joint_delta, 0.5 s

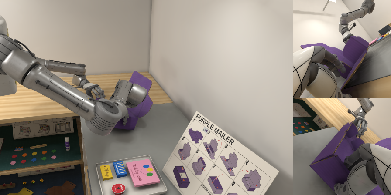R joints 43 40 -54 95 84 -58 -44, 597 -99 70, 0 4 -100, 0 100 4, 12, tips 16 35 133, 24 63 136, 6 63 135, -11 63 131. L joints 25 43 -30 66 136 -64 -100, 598 240 36, 17 -65 -74, -19 72 -67, 49, tips 13 -19 134, 25 -84 135, 6 -84 136, -11 -84 131. Torso joints 835. Base. Camera 4 -1250 817, 49 76 -43, 85 -52 3

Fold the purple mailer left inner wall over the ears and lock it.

R506480531537515518544540t496480501i501523500m500523501r500524500 L500498500497500499498504t499504500m500499500r500500500 B500500500
